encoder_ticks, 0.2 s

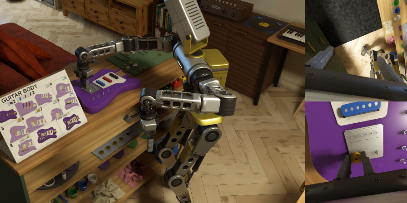R joints 78 29 -73 52 -105 93 163, 589 -263 67, 0 0 -100, -62 78 0, 26. L joints -15 111 23 99 111 -93 17, 379 431 236, 0 0 -100, 0 -100 0, 110. Torso joints 424. Base. Camera 633 1447 1189, -21 -78 -59, -97 23 4
2939,2378,1215,2643,854,3102,3902,26,1873,3315,2306,3177,3314,995,2239,110,424,0,0,2048

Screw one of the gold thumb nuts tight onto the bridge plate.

2940,2376,1215,2642,854,3103,3904,41,1873,3315,2306,3176,3314,995,2239,110,424,0,0,2048
